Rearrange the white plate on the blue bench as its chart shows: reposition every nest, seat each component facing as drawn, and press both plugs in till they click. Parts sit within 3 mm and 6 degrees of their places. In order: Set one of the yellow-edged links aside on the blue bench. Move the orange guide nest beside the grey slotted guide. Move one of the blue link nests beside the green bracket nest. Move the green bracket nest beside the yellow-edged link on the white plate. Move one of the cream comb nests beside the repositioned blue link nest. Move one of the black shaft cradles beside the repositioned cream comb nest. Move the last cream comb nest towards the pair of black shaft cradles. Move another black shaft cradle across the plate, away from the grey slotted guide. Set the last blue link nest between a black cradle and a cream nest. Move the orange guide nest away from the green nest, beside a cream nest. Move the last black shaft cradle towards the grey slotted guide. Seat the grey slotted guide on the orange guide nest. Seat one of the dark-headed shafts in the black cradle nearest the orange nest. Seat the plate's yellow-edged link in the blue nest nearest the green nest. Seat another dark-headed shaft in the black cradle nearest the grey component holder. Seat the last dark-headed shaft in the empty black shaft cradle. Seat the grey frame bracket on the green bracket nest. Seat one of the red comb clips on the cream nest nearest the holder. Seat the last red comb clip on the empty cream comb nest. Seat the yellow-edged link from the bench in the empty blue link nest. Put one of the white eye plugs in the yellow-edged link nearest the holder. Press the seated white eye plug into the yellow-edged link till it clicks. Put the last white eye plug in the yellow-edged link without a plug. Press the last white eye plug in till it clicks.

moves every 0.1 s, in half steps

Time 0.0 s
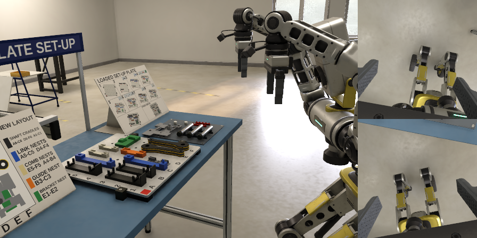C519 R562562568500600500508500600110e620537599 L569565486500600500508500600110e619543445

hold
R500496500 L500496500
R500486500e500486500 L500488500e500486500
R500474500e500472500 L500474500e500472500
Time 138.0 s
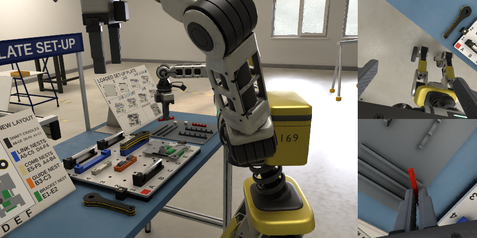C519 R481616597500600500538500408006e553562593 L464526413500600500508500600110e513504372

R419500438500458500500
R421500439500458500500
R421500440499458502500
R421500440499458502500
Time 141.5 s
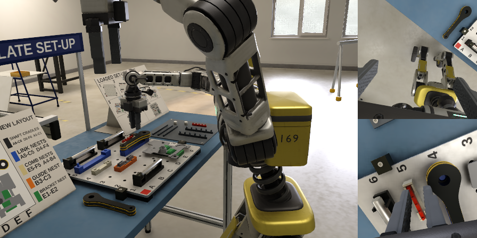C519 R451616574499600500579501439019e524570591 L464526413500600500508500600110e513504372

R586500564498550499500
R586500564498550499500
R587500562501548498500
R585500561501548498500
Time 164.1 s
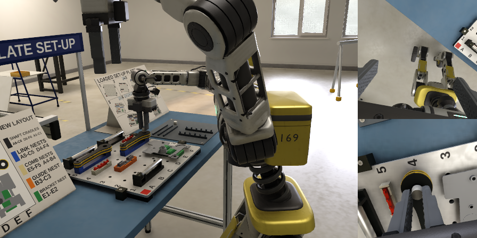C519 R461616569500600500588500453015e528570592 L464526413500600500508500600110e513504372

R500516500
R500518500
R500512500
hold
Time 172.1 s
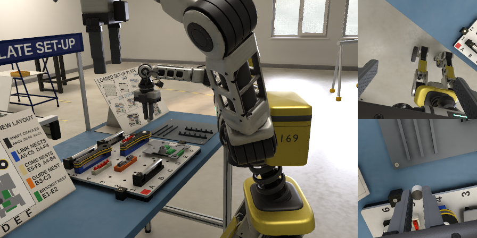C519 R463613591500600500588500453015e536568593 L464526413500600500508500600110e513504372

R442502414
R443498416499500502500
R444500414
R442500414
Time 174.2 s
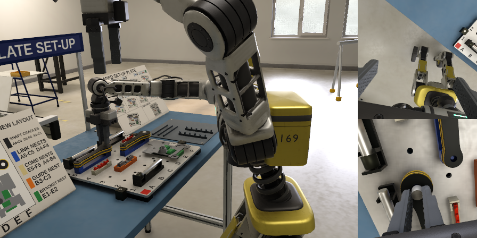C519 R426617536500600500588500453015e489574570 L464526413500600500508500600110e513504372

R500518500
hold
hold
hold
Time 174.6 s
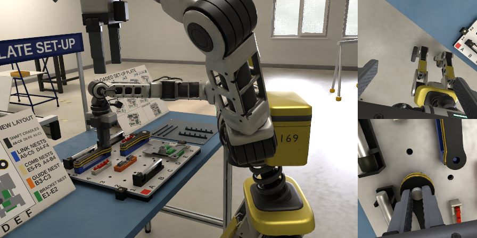C519 R426619536500600500588500453015e489575570 L464526413500600500508500600110e513504372

R500500500500500500510
hold
hold
hold
R500494500
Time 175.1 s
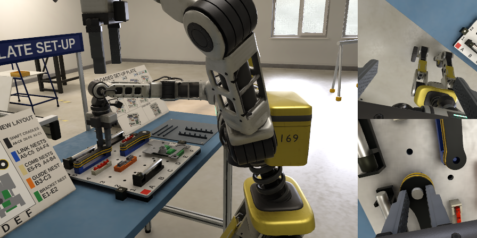C519 R426619536500600500588500453025e489575570 L464526413500600500508500600110e513504372

R500482500
R500480500500500500474
hold
R500498500
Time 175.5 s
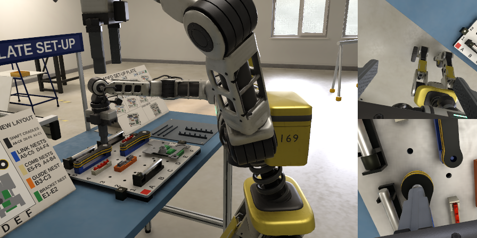C519 R426616536500600500588500453000e489574570 L464526413500600500508500600110e513504372

hold
R500504500
R500512500
R500520500
R500522500
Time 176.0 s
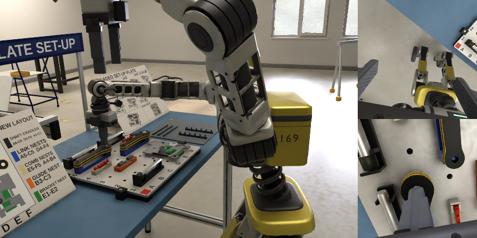C519 R426618536500600500588500453000e489575570 L464526413500600500508500600110e513504372

R500520500
R500528500
R499530502
hold
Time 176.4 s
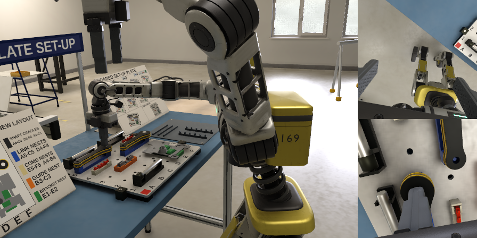C519 R426619536499600500588501453000e489575570 L464526413500600500508500600110e513504372

hold
R500530500
hold
R500520500
R500506500
R500476500
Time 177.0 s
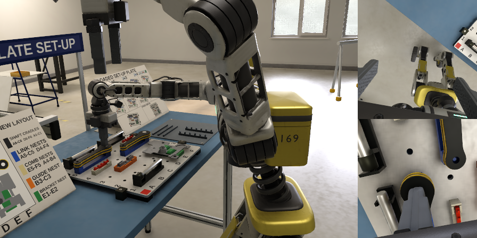C519 R426618536500600500588500453000e489575570 L464526413500600500508500600110e513504372

R502436501
R513404498e502448507
R533396494e511428516 Le501500498
R555408493500500500540e527424526
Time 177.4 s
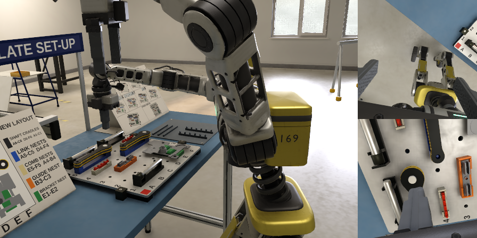C519 R431599536499600500588501453000e490565571 L464526413500600500508500600110e513504372

R575430489500500500540e543440535
R584458487498500499540e551456538
R587482486499500497540e550476535
R573498488499500497534
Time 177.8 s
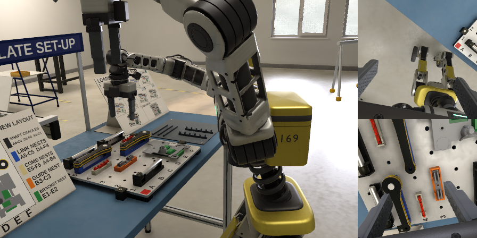C519 R448591533499600500588501453080e499555579 L464526413500600500508500600110e513504372

R551502491
R527502494
hold
hold
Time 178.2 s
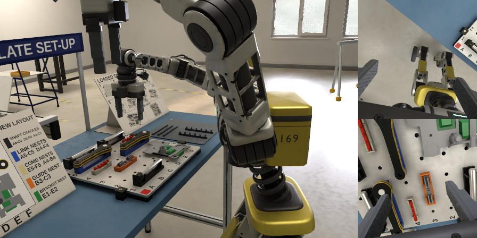C519 R453591532500600500588500453080e503556581 L464526413500600500508500600110e513504372

R500500500
hold
hold
hold
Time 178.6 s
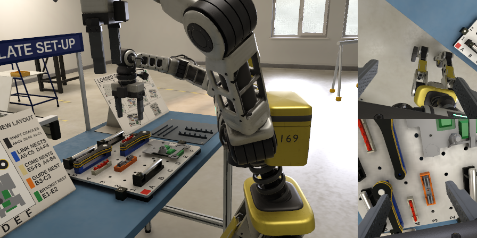C519 R453591532500600500588500453080e503556581 L464526413500600500508500600110e513504372

hold
hold
hold
hold
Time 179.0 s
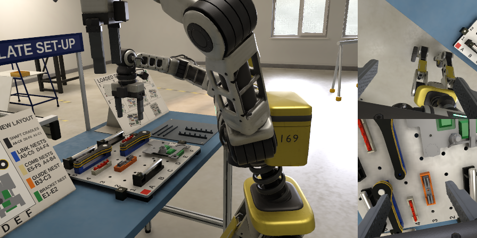C519 R453591532500600500588500453080e503556581 L464526413500600500508500600110e513504372

done
